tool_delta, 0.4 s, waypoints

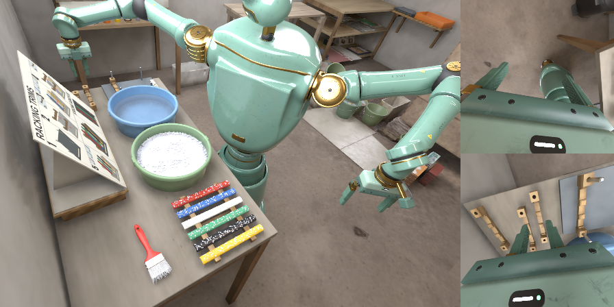R -555 616 1004, 1 100 -1, 84 0 54, 35. L 493 584 425, 0 100 -1, -99 0 12, 110. Base. Camera 1520, 11 70 70, 99 -15 0

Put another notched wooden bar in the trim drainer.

R471501595500500500500 L500500500 B500500500
